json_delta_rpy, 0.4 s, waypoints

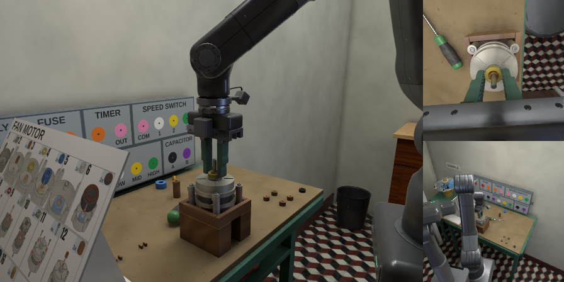R 489 70 173, 0 0 -100, -96 27 0, 28. Base. Camera 243 608 381, 41 -88 -24, -91 -42 -1

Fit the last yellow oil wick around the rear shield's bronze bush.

{"arm": {"position": {"x": -0.2, "y": -0.3, "z": -1.5}, "rotation": {"roll": 0.2, "pitch": -0.4, "yaw": 0.0}, "grip": 0.39}, "base": {"forward": -0.1, "left": -0.1, "turn_left": 0.0}}
